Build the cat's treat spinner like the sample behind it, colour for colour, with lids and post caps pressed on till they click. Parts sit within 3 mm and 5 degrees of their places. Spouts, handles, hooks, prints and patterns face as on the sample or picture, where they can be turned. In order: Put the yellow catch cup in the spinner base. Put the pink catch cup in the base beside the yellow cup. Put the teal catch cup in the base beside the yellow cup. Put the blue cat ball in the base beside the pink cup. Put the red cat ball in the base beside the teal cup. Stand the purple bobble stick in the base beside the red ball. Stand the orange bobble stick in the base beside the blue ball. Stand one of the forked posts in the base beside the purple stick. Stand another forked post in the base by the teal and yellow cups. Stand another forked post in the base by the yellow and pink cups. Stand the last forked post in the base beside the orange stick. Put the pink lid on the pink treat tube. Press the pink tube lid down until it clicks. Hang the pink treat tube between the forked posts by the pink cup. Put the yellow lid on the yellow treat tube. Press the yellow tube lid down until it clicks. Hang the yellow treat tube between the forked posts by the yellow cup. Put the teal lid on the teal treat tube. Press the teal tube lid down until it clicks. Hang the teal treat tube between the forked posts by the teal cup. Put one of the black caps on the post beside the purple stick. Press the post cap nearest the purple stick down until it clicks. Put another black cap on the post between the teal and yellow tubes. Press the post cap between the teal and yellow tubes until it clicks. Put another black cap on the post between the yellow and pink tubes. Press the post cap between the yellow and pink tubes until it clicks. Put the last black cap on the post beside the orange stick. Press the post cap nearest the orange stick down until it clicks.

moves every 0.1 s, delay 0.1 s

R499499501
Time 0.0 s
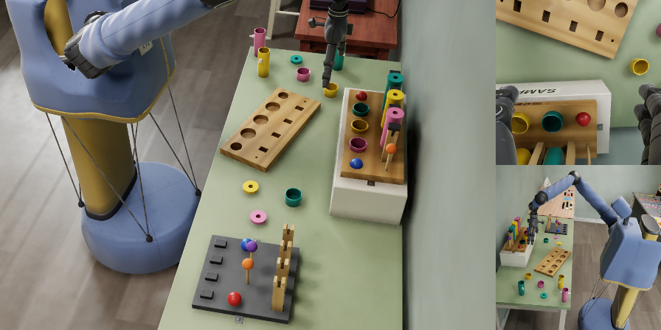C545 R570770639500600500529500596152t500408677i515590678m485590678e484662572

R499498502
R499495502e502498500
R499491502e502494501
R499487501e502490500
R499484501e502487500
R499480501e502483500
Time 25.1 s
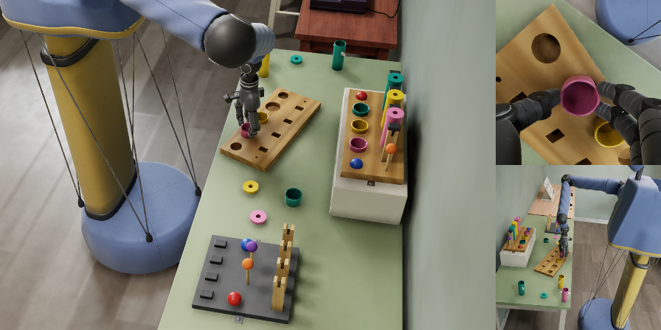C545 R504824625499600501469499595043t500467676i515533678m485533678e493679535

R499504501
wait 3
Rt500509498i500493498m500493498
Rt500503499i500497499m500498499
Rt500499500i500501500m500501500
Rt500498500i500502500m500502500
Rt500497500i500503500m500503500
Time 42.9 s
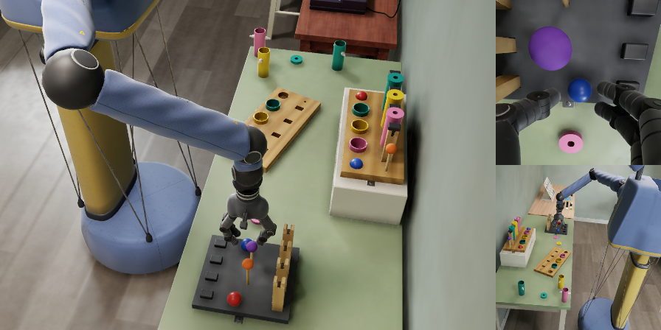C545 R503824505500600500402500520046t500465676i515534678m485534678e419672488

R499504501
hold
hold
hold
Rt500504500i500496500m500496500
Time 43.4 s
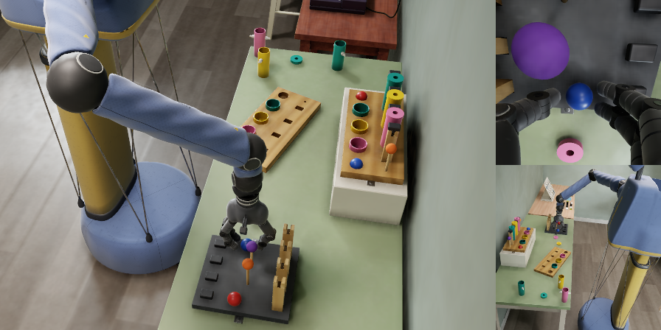C545 R503826505500600500402500520046t500465676i515534678m485534678e419672488

Rt500510500i500495500m500495500
Rt500504500m500495500
R500498502t500504500i500495500m500495500
Rt500503500i500495500m500495500
Rt500501500i500499500m500499500
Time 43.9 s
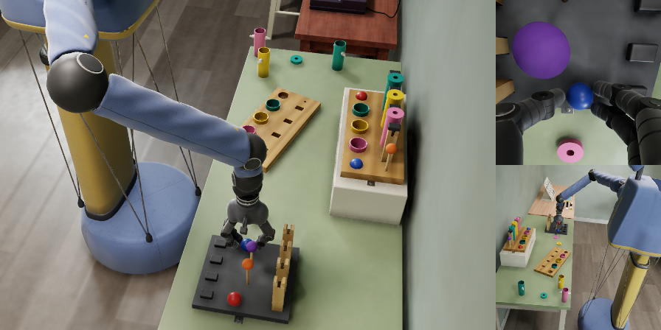C545 R503826505500600500402500520032t500472676i515527678m485527678e419673489

Rt500504499i500498499m500498499
Rt500506498i500496499m500496499
Rt500504499i500497499m500497499
Rm500498500
Rt500503499i500497499
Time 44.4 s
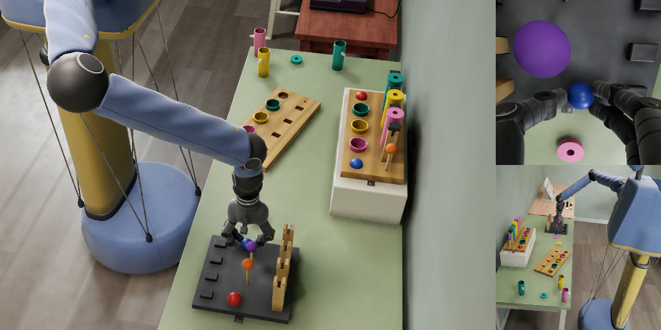C545 R503826505500600500402500520029t500474676i515526678m485525677e419673489

Rt500504499i500496499m500497499
Rt500505499
Rm500496499
R499492501t500506499i500495499
R499486503m500496499
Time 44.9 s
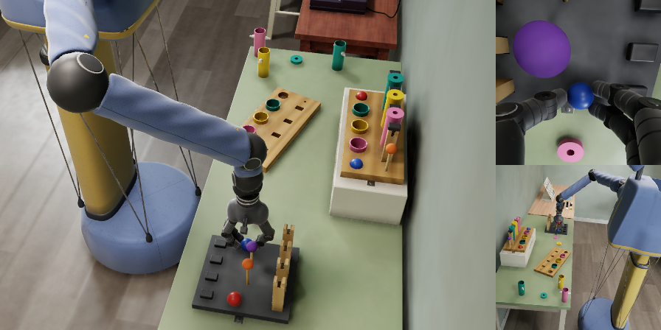C545 R503825505500600500402500520028t500474676i515526678m485525677e418672488

R499480512500501500500
R497479524t500506498i500494499m500495499
R496482538500503500500e505494501
R495486549500505500500t500507498
R495490555500506500500m500494499
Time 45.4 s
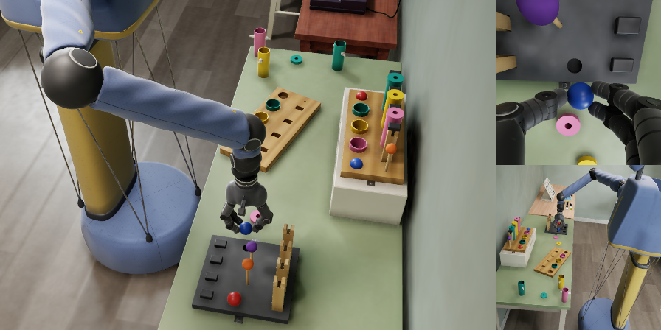C545 R502818516501600500403501523028t500475676i515526678m485525678e417669488

R494493556500505501500m500495499
R494495556500505501500
R494496556501506501500t500506499m500496499e521505506
R494496555501506500500t500505499i500495499e524503508
R495495556501505500500
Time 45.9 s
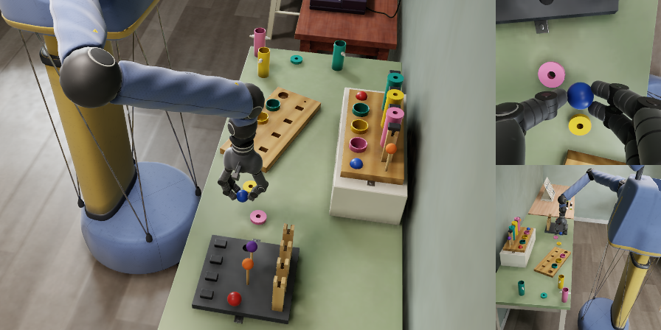C545 R499815547500600500406500534028t500474677i515526678m485524678e428671491

R494495555500505500500t500504498i500497499m500497499
R494496554500506500500m500498499
R494496556500506500500t500503499i500498499e533508514
R494497556501505501500i500497499e535508516
R494497556501505501500t500506499i500495499m500496499e536509518
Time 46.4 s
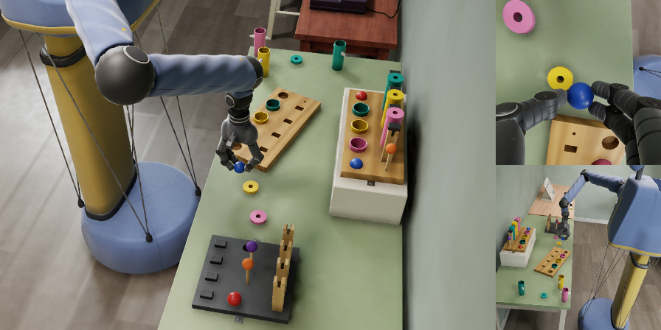C545 R497813573501600499409501542029t500474676i515526678m485525678e441674496

R494497556501506500500t500508498i500494499m500495499e537509521
R495499555500506500500
R494501554500505500500t500507498
R495505548500504500500t500505498i500495498m500496499
R496507539t500504499i500496499m500497499
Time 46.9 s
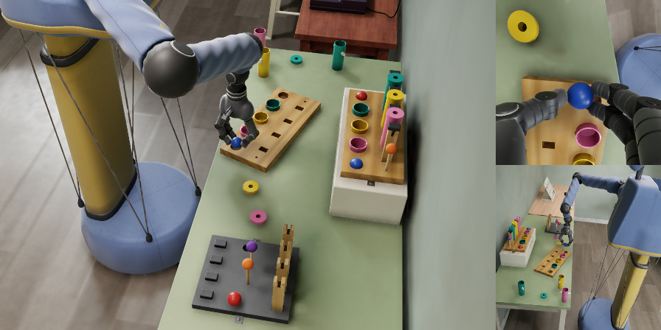C545 R495814600500600500414500551028t500475677i515526678m485525678e462679508

R497509525501501500500t500503499i500497499
R497509513e507507508
R498505505e501503502
Rm500498500
hold
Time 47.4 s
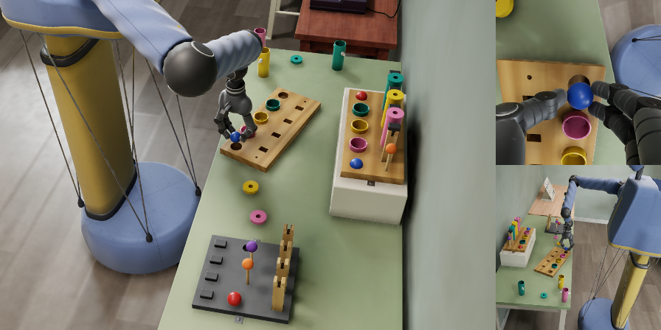C545 R494818609500600500415500552028t500474677i515526678m485525678e472684516

hold
R500505501m500497499
R501511501
R500515501
R500513501m500498499
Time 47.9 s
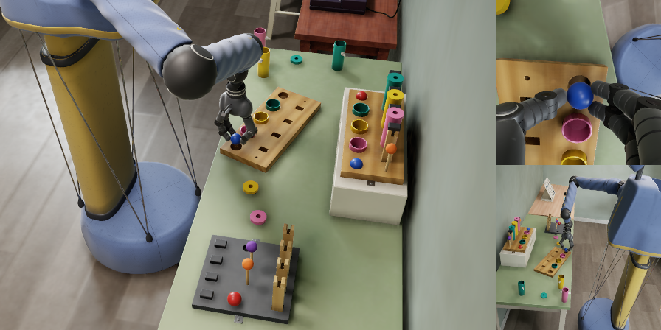C545 R494821610500600501415500552028t500474677i515526678m485525678e471686516

R499512501
R499510501
hold
Ri500496499m500497499
R500500501t500506498i500495499m500496499
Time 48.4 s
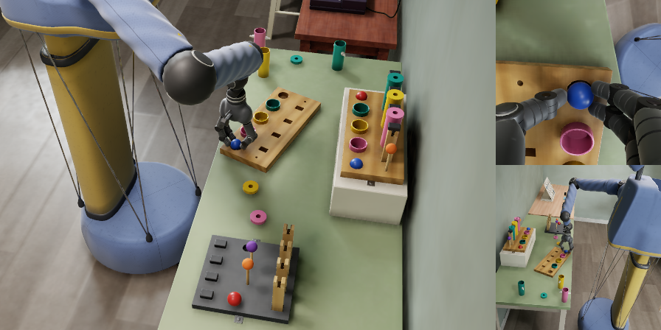C545 R494826609500600501415500552028t500474677i515526678m485525678e471690516

hold
Rt500504498i500496499m500497499
Rt500501500i500499500m500499500
R499499501t500499500i500501500m500501500
Rt500498500i500503500m500503500
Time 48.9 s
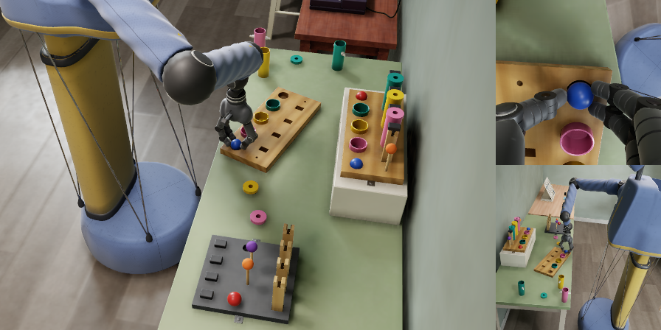C545 R494826609500600501415500552029t500473677i515526678m485525678e471690516

Rt500497500i500504500m500504500
Rt500496500i500504500m500504500
Ri500504500m500502500
Rt500497500i500504500
Rt500499500
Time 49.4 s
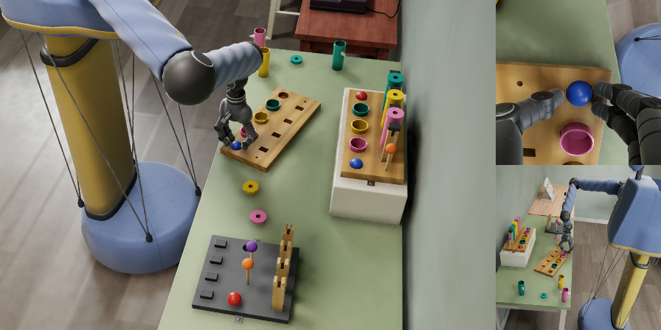C545 R494826609500600501415500552037t500470677i515530678m485529678e471690516

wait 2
R500492502t500496500i500505501m500504500
R500484500i500506501
R500475494i500502500m500504500
R499471486i500499500e487476486
R499473470499498500500
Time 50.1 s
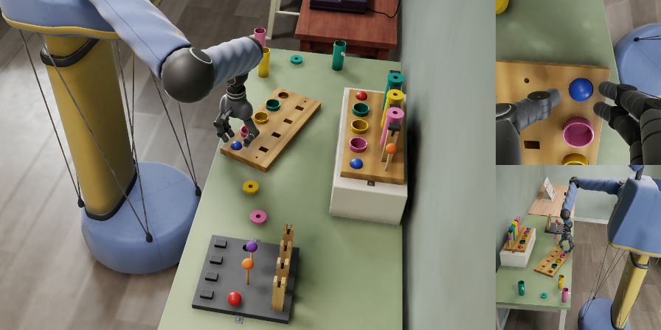C545 R494819607501600501415500552046t500465677i515536678m485533678e468684513

R500477457499497500500
R499482449500497501500
R500485447500496501500e452481470
R500487447500496500500e453482475
R501488448499496500500e455483477
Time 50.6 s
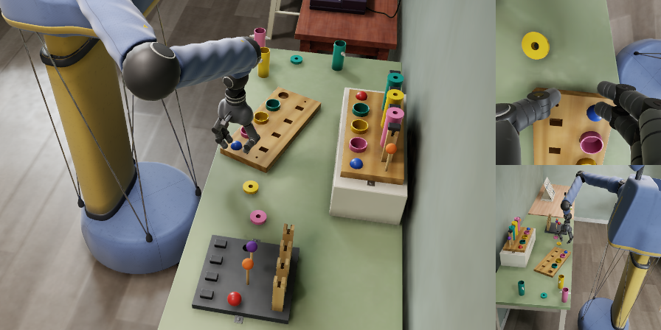C545 R494809583500600501412500547046t500465677i515534678m485533678e446673498

R501488447499496500500
R500489447499496500500
R500489446499497500500
R500488446499497500500e460490487
R500488447500496500500e462489489
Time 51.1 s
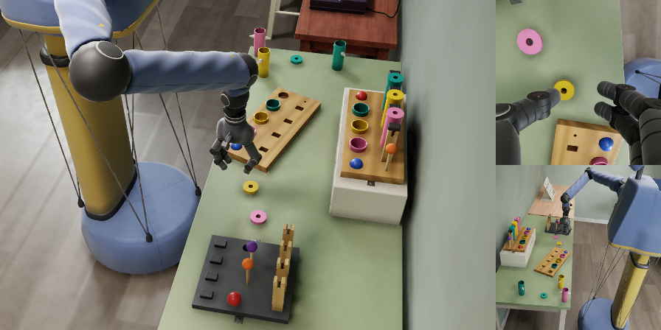C545 R495804555500600500409500541046t500465677i515534678m485533678e424667490

R500488447500496500500e465492492
R500488447499496500500e466494492
R501488447499496500500e471494494
R501489446499497500500e474495494
R500489447499497500500e477496496
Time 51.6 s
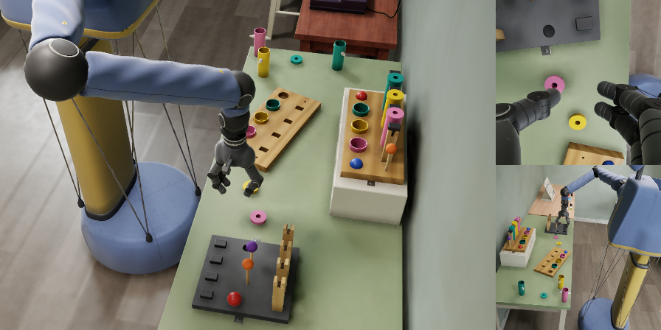C545 R495799527500600501406500534046t500465677i515534678m485533678e407663486

R500488447499496500500e480496497
R500488447499496500500
R500488447499496500500
R500488446499496499500
R500491447499496499500
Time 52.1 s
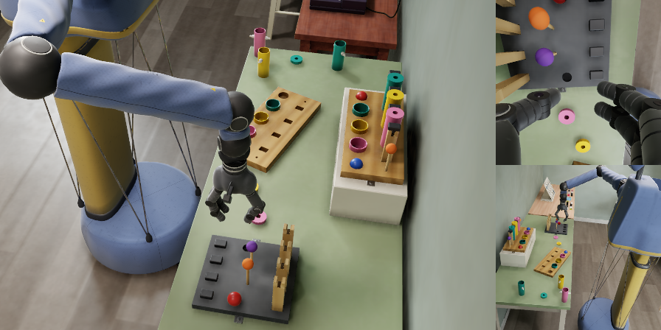C545 R495793498500600501404500528046t500465677i515534678m485533678e397661485

R500494447499497500500e499499500
R501501447499497500500e507499501
R501510450499496500500e512501501
R500524457
R500534466498498500500
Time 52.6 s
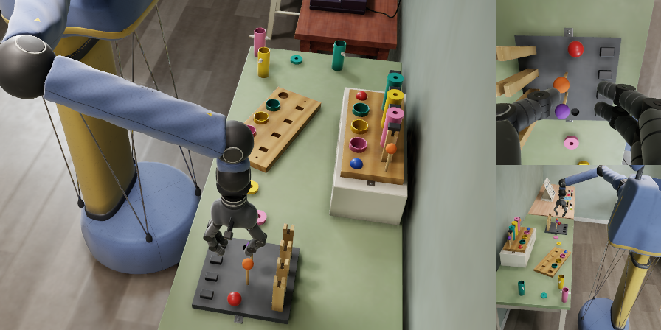C545 R495795470500600501402500521046t500465677i515534678m485533678e400661485

R499539478
R499536489
R499527497
R499517501
R500507503
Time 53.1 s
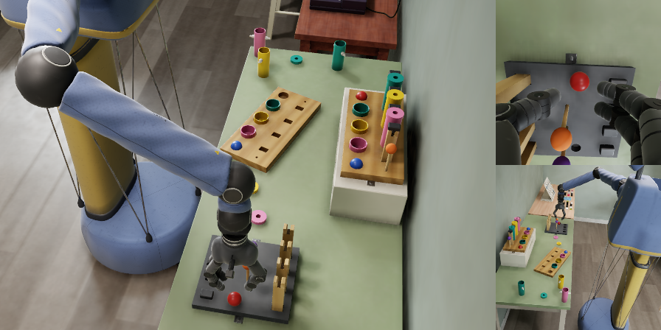C545 R495813461499600500402499520046t500465677i515534678m485533678e407668486

hold
hold
hold
R499503501
R499509500
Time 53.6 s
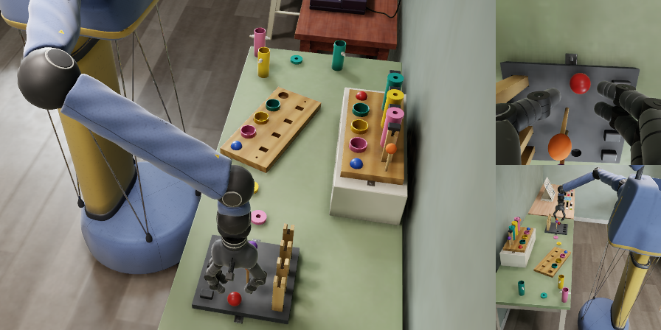C545 R495815461500600500402500520046t500465677i515534678m485533678e407668486

R499516500
R499520500
R498519501e513509503
R499515501
R499510501500500499500
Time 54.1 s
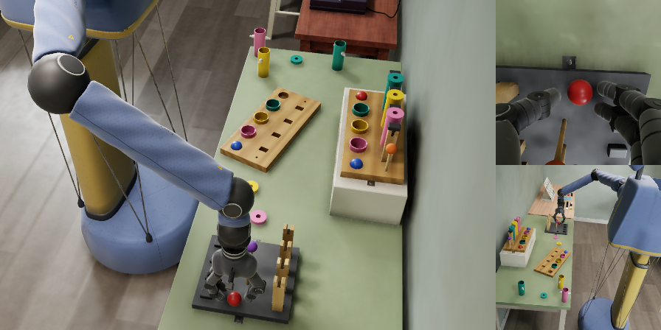C545 R495824461500600500402500520046t500465677i515534678m485533678e410672487

R499508501
R499503501
hold
hold
Rt500504500i500495500m500496500
Rt500505500
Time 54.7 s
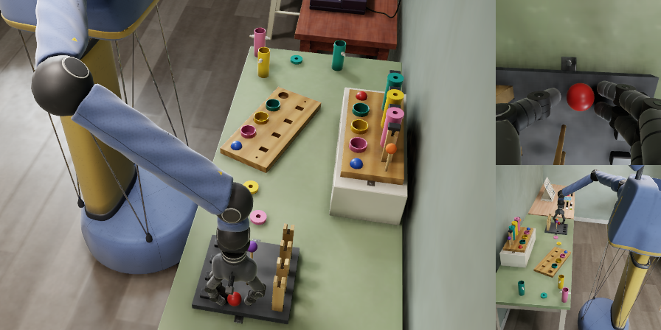C545 R495827461500600500402500520046t500465677i515534678m485533678e412673487

R498498501t500505500i500495500m500495500
Rt500505500i500495500m500496500
Rt500505500i500495500m500496500
Rt500501500i500499500m500499500
Rt500502499i500498499m500499499
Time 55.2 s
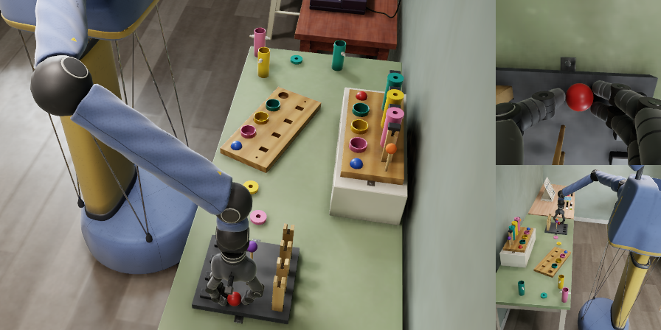C545 R495827461500600500402500520032t500472677i515526678m485527678e411673487

Rt500505498i500496498m500497499
hold
Rt500504499i500497499
Rt500504499i500497499
Rt500505499i500496500m500497500
hold
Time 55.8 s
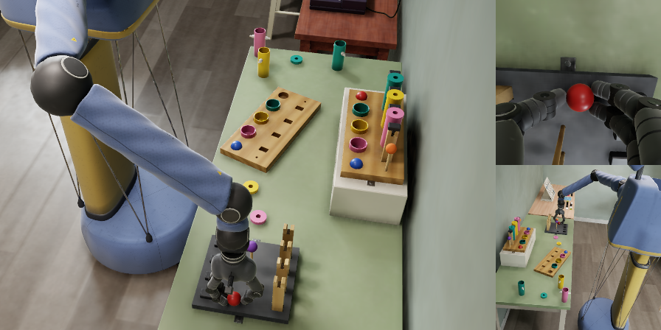C545 R495827461500600500402500520030t500473676i515526677m485526677e411673487

R500497502i500496499
R499491502t500505499i500495499m500496499
R499483501
R499471501
R500461503
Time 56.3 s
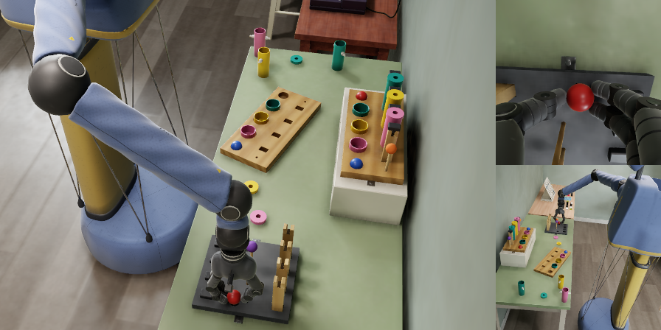C545 R495823461500600500402500520029t500473676i515526678m485525678e408671486

R500451506
R501445509t500507498i500494498m500495499e488482497
R502443513t500508498i500493498e489480498
R502445518m500494499
R504450527500501501500i500493498m500494498
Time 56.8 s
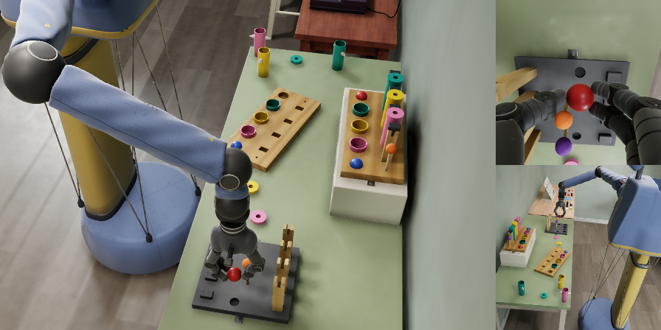C545 R496797465501600500402501520029t500474676i515526678m485525678e398661485

R506456536500502501500
R508467545501502501500
R509479553501503501500e509494501
R510492556501503501500e517496502
R510501557500503501500e520500502
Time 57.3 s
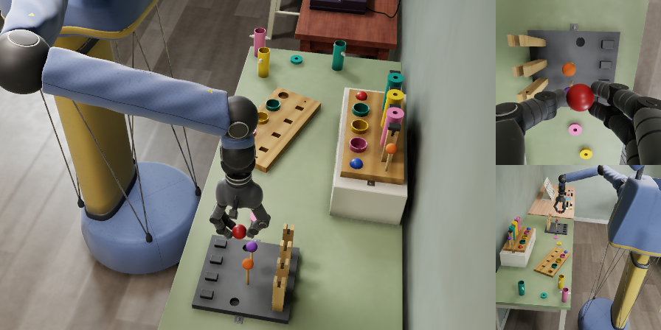C545 R499781483501600500403501523029t500474676i515525678m485525677e397657485

R510506558e524503503
R510508558501502500500e524501503
R510508557501503500500t500507498i500494499m500496499
R509508557501503500500t500508498m500495499
R510508557501503500500t500507498
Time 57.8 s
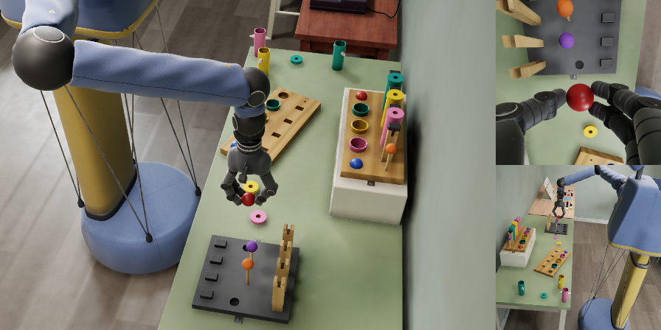C545 R505784515500600499404500529029t500474676i515525678m485525677e412657487

R510508557501503500500t500506499m500496499e532506507
R510508557e534502508
R509508556501502500500t500506498
R509507556500503500500t500505498i500496499
R509508556500503500500t500504499m500497499
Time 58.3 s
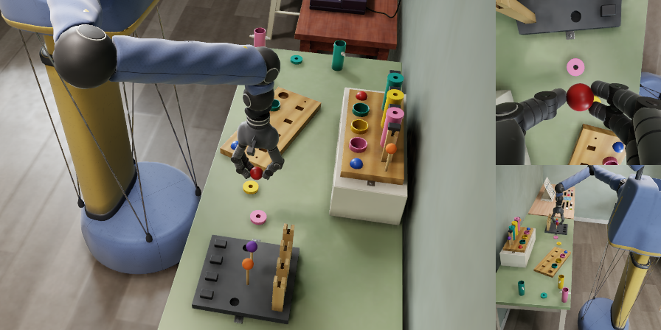C545 R510789541500600500405500532029t500474677i515525678m485525678e427659490

R510508557501502500500t500504499e540507515
R510508556501502500500e540508516
R510508557501503499500e541508519
R509509557500503499500
R509506556500503500500
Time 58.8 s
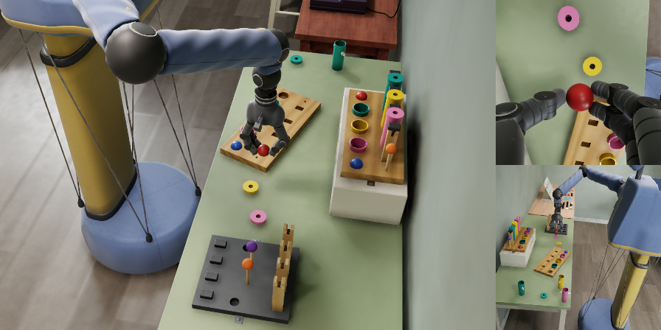C545 R516794570500600500407500537029t500473677i515525678m485525678e449663500

R509507556
R510508557501502500500e542511529
R510508557501503500500e542511532
R509508557500503500500e540513532
R509509557500503499500e539515535
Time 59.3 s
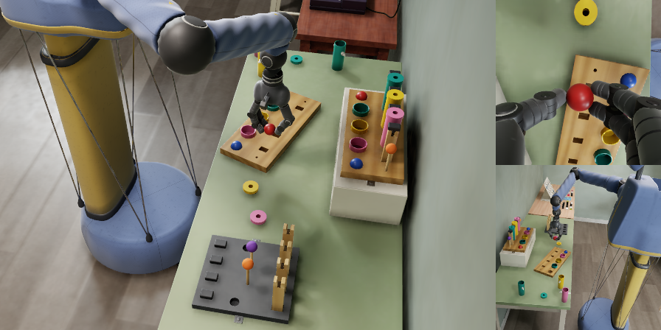C545 R522799598500600500409500542029t500473677i515525678m485525678e473668515

R510508557e537514536
R510507556501502500500e535514538
R509508556501503500500e534515541
R509508556500503500500
R509508556500503499500
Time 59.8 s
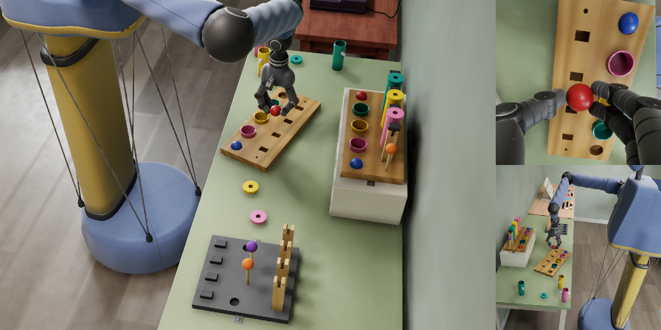C545 R528804630500600500411500547029t500473677i515525678m485525678e497676541

R510508556
R509509557501502500500e527514547
R509509556500503500500
R510510556500503499500
R509512554500502499500
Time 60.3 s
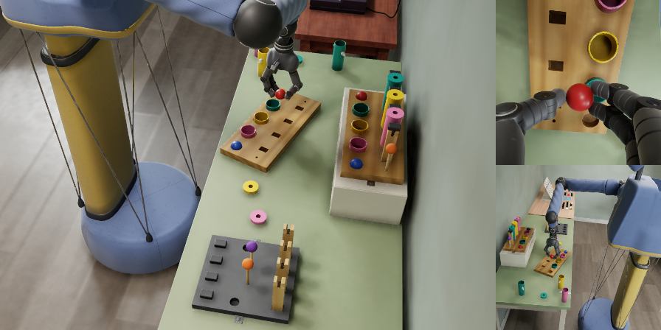C545 R533809656499600500414500550029t500473677i515525678m485525678e509682561

R507515547
R506516539500501500500t500505498
R504514525
R501512513
R500506504m500496499
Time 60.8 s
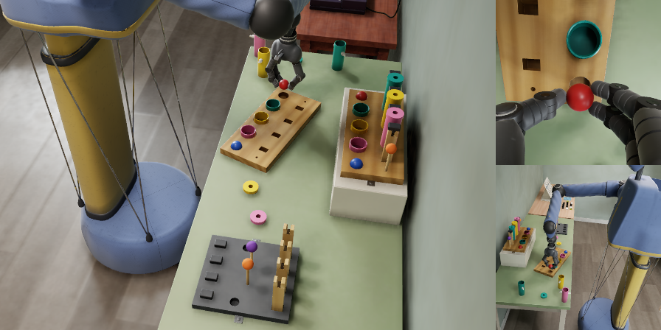C545 R537817678499600499415500553029t500473676i515526678m485525678e517690582

Rt500505499
R500499501t500506499i500495499
hold
hold
hold
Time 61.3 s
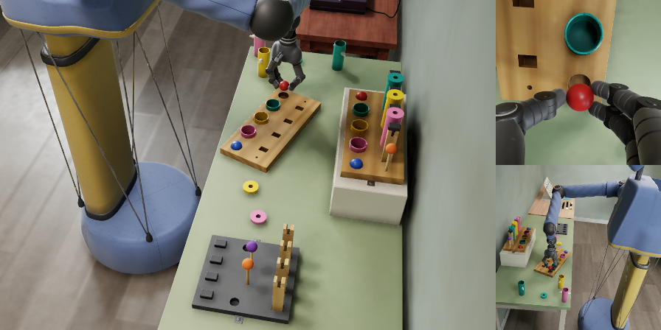C545 R537819679500600500415500552029t500473677i515526678m485525678e517692583

R499504500t500504499i500496499m500497499
R498510498e498505498
R498513498i500497499e498507499
R499512500t500503499m500498499e498507499
R499511501
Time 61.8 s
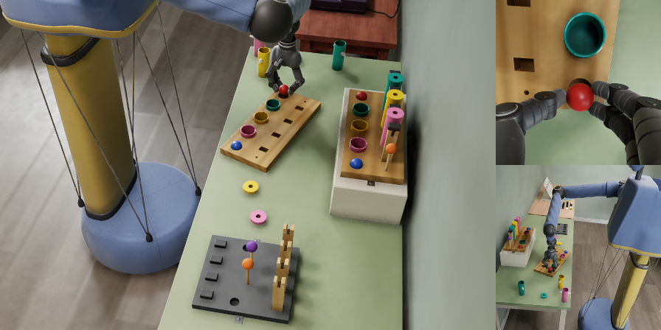C545 R537823678500600500415500552029t500473677i515526678m485525678e516693582

R500508502
R499505502t500504498m500497499
R499501501t500505498i500496499
Rt500506498m500496499
Ri500495499m500495499
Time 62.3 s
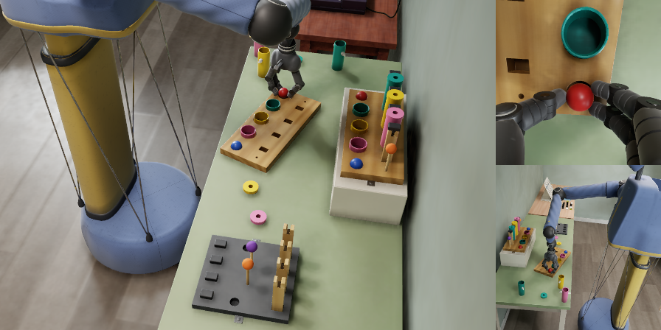C545 R537826678500600500415500552029t500473676i515525678m485525677e516696583

hold
hold
R499500501m500496499
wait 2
Rt500503499i500498499m500498499
Rt500501500i500500501m500499500
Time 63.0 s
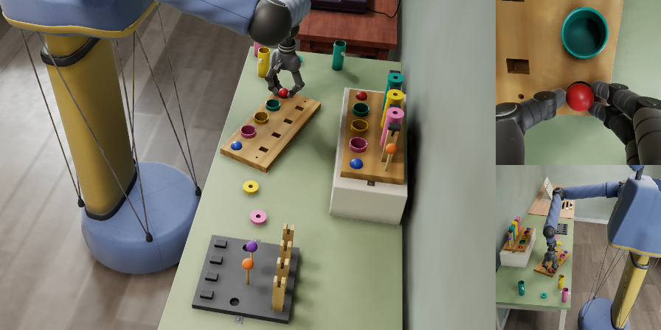C545 R537826678500600500415500552029t500473676i515525678m485525677e516696583

Rt500498500i500502500m500502500
Rt500497500i500503500m500503500
Rt500497500i500504500m500504500
hold
Rt500498500i500503500m500501500
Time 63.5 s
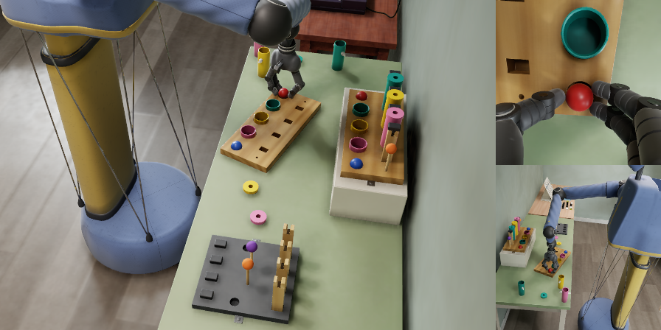C545 R537826678500600500415500552034t500471676i515527678m485527677e516696583

Rt500498500i500503501
Rt500498500i500503501
Ri500503501
Rt500500499
Rt500501500
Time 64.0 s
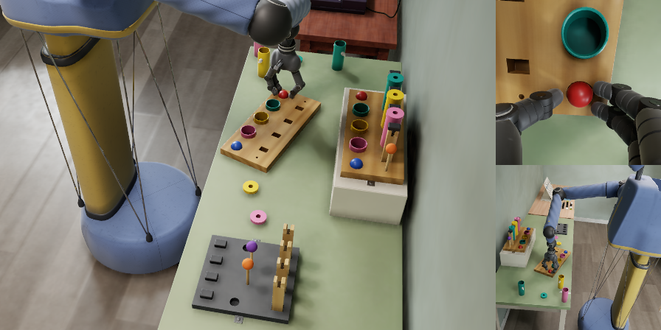C545 R537826678500600500415500552038t500468676i515529678m485529677e516696583

Ri500503501
hold
hold
Ri500503501
hold
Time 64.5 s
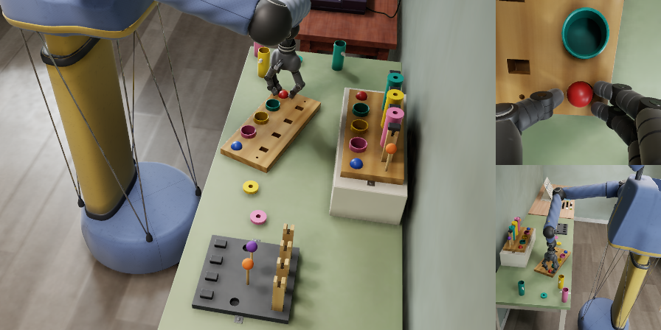C545 R537826678500600500415500552037t500469676i515529678m485529677e516696583

hold
hold
Ri500503500
hold
R500495501
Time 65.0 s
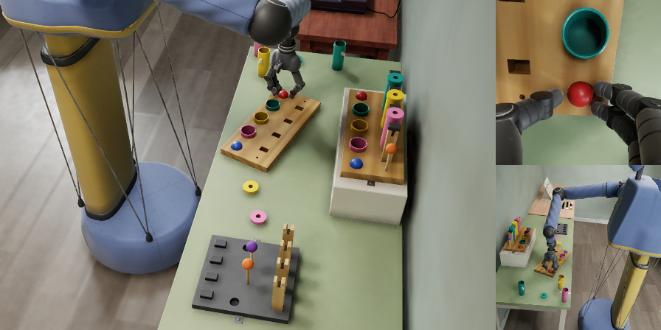C545 R537826678500600500415500552037t500469676i515530678m485529677e516696583

R499488501
R498478495i500501500m500501500
R497472487i500499500
R495472472500499500500t500499500
R493478457500498500500e487480457
